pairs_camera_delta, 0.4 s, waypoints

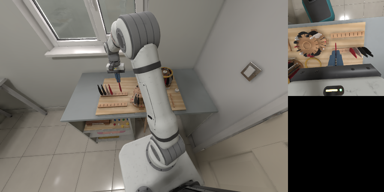R -182 -112 739, 0 72 69, -100 6 -5, 2. Base. Head -20 52. Camera 760, 0 -62 -78

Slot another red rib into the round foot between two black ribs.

position x=+112 y=+39 z=-89 rotation rx=+4.8 ry=-0.5 rz=-0.7 grip=-2
